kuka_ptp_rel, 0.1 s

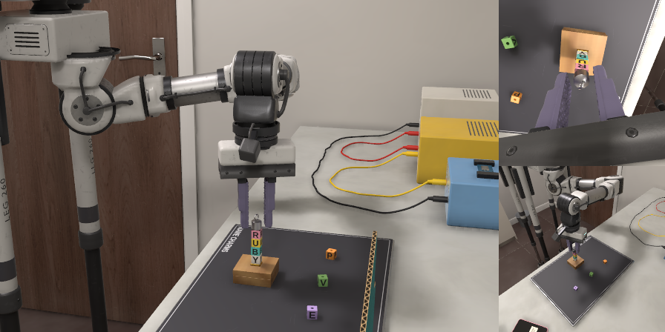R joints -26 96 78 108 80 99 163, 653 -221 111, 0 0 -100, -92 -40 0, 25. Torso joints 561. Camera 926 -1118 482, -29 91 -29, 95 30 0

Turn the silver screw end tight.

PTP_REL {A1 -0.04, A2 0.13, A3 0.09, A4 -0.01, A5 -0.11, A6 -0.14, A7 -1.95}
